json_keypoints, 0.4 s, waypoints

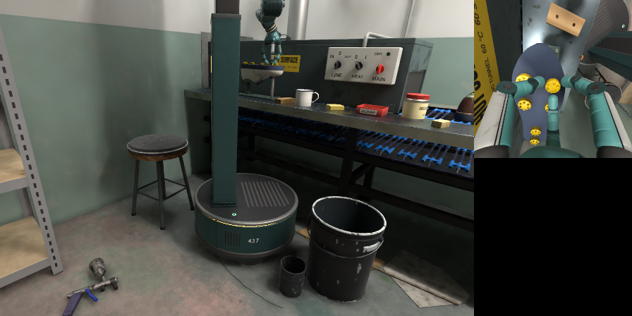R 163 340 887, -1 -1 -100, -93 -36 1, 32, tips 0 -25 152, 21 12 152, -21 12 153. Base. Camera -197 -1219 910, 11 93 -35, 99 -11 3
{"arm": {"points": [164.3, 340.8, 1006.5, 187.5, 349.1, 886.2, 138.6, 330.5, 886.9], "thumb": [0.0, -24.7, 152.2], "index": [20.7, 11.9, 152.3], "middle": [-21.5, 12.4, 152.6]}, "base": [0.0, 0.0, 0.000]}

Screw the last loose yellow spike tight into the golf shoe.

{"arm": {"points": [164.5, 340.1, 1004.1, 172.6, 358.8, 884.0, 155.1, 321.0, 884.1], "thumb": [0.0, -20.6, 152.2], "index": [15.6, 9.3, 151.4], "middle": [-16.0, 9.1, 151.7]}, "base": [0.4, 0.0, 0.000]}
